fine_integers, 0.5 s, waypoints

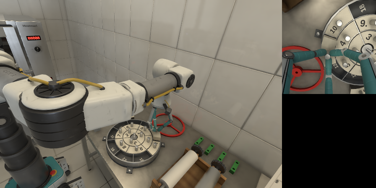R 439 -615 79, 2 0 -100, -33 94 0, 9, tips 0 -13 199, 7 4 199, -10 5 199. Base. Camera 6 -819 543, 70 50 -51, 61 -79 7
43917,-61480,7935,-5201,30804,-26,855,0,-1278,19894,682,389,19891,-1022,505,19913,0,0,0

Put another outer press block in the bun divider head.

43932,-61471,7010,-5179,30789,-10,0,0,-302,19577,-456,-247,19398,155,-536,19388,-3,6,0
